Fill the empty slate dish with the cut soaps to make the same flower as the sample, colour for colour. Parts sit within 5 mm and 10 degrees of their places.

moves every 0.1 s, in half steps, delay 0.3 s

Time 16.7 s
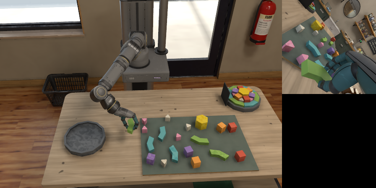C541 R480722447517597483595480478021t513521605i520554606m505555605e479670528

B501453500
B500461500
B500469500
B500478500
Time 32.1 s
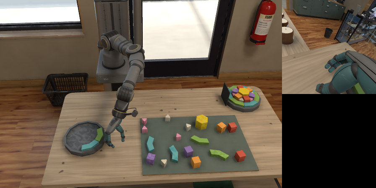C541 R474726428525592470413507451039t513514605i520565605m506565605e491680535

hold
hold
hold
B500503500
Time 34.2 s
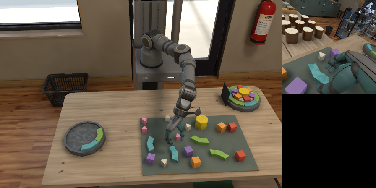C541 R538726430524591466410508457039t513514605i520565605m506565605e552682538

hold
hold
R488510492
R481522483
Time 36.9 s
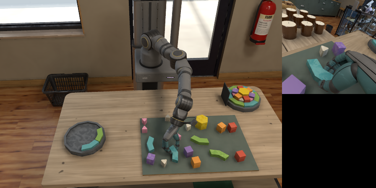C541 R535738427524591466410508458021t513523605i520556605m505556605e548689535

hold
R494480502
R486462505500498500500
R453452516500492500500
R417456529500484500500e519446517
R378468545500474500500e509426516
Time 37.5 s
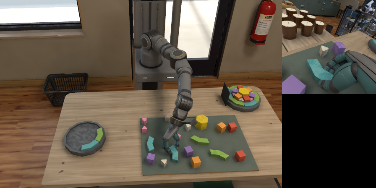C541 R535738427524591466410508458021t513522605i520555605m506556605e548688535

R354480556500468500500e486410511
R339488561500460502500e452398500
R335494563500456502500e416398491
R335492563500452502500e391410484
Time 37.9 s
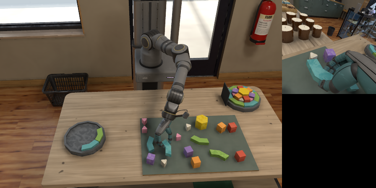C541 R521730432527591468415508449021t513522605i520555605m506556605e550676538

R335492561500448502500e377434481
R337490561500446502500e371462479
R335490559500446504500e365488476
R337490561500448502500e363508480
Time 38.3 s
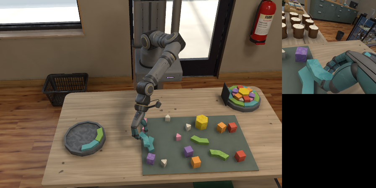C541 R498729441533591475427508432021t513522605i520555605m506556605e539663537

R337490559500452502500e360524486
R345494560500458500500e362536494
R358496554500464500500e368546503
R378500547500472500500
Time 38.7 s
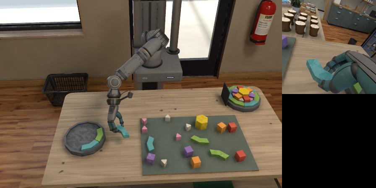C541 R471727452538591486451507413021t513522605i520555605m506556605e517659533

R400502540500480500500
R429510529498488500500
R453516520498492500500
hold
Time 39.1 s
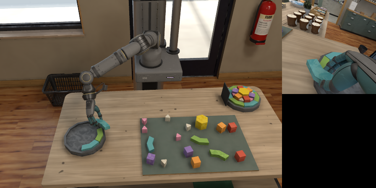C541 R446727461540591495472507404021t513522605i520555605m506556605e495666533

hold
R498502500
hold
hold
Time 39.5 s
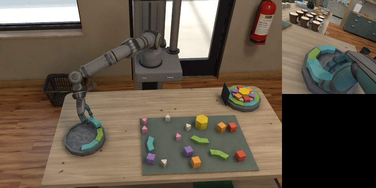C541 R436729465540591497478506403021t513522605i520555605m506556605e485671535

hold
hold
R502498500
hold
R502498498
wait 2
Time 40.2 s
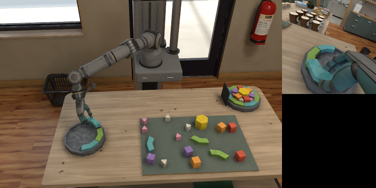C541 R436729465540591497478506403021t513522605i520555605m506556605e485671535

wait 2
R500502500
R500504500498502500500
R500506500
R500506500
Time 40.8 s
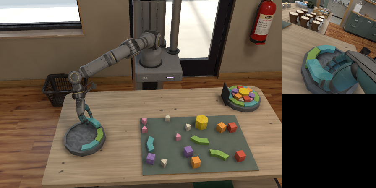C541 R436729465540591497478506403021t513522605i520555605m506556605e485671535

R500510500
R500512500
R500514498
R500514498
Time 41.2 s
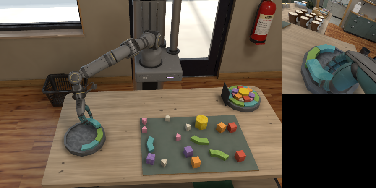C541 R436730465541591496477505403021t513522605i520555605m506556605e485671535

R500512498
R500512500
R502510500
R502508502
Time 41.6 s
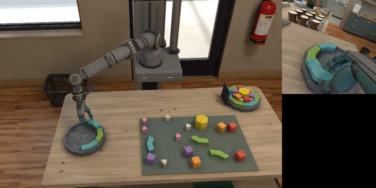C541 R436732465540591496477505403021t513522605i520555605m506556605e484672535

R504506502
R502506502
R502506500
hold
